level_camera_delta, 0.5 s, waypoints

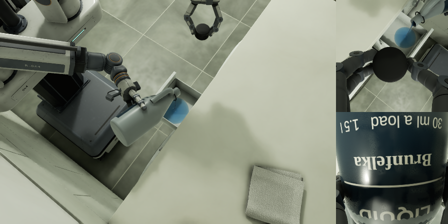R -91 825 285, 49 -4 -87, -13 99 -11, 126, tips 0 -72 146, 12 73 146, -12 73 146. L 111 685 537, -1 87 -50, -100 -1 1, 39, tips 0 26 145, 12 -28 146, -12 -31 146. Camera 1777, 0 94 34, 100 0 0

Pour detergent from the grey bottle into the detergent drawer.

R500499500500500500487t500532506i500471505m500471506 L500500500500500500485t500474490i500523493m500521494
